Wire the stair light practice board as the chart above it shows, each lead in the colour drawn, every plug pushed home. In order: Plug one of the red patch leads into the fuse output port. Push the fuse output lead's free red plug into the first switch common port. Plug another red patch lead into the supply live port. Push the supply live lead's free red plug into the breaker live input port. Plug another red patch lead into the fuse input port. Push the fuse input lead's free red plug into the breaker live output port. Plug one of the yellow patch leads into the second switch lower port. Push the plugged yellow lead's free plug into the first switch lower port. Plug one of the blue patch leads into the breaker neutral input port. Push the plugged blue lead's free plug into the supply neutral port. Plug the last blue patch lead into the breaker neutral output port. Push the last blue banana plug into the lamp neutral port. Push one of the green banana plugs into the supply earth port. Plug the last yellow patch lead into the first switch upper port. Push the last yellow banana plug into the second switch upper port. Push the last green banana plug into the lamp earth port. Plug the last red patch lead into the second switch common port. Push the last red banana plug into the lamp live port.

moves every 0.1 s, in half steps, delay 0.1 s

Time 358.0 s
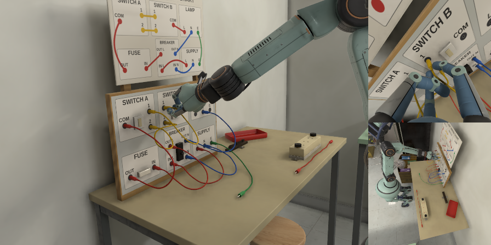C512 R487537491435533568542591496019t500528602i511507645m490506646e601475426

Ri486493491m514494491
Ri486494491m515495491
Rt500500498i486495491m514496491
Rt500499497
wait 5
R502494498
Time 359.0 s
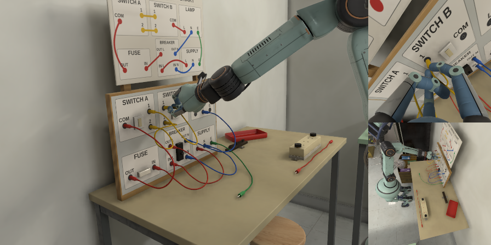C512 R487537491435533568542591496014t500527599i508503643m492502643e601475426

hold
hold
hold
R496500504
R489502509
R484502514
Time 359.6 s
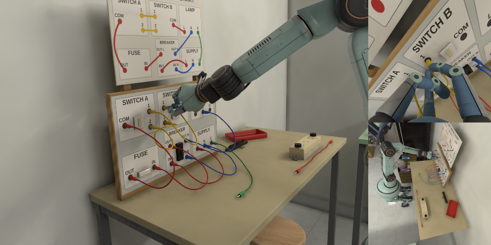C512 R487537491435533568542591496013t500527599i508503643m492502643e601475426

R480500518
Rt500500501
Rt500501501
R489502511t500501502
R493504507t500501502
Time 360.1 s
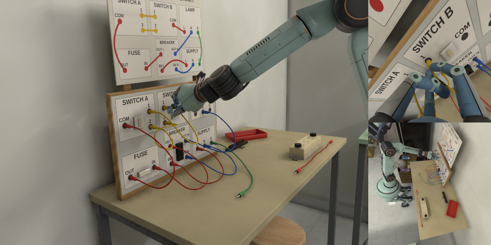C512 R486537492435534568542591495015t500528600i509504643m493504641e600475426

hold
R493502507
hold
hold
R487504513
